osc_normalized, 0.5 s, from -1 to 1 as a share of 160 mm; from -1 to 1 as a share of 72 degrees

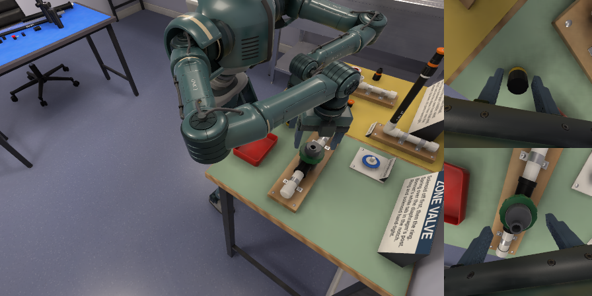R 420 -150 121, 0 0 -100, 83 56 0, 86. L 284 -15 31, 0 0 -100, 59 -81 0, 46. Base. Camera 522 -623 638, -44 45 -77, 76 65 -6

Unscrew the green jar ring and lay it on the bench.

[0.000, 0.000, 0.000, 0.000, 0.000, 0.000, -0.56, -0.002, -0.002, -0.014, 0.000, 0.000, 0.000, 0.89, 0.000, 0.000, 0.000]
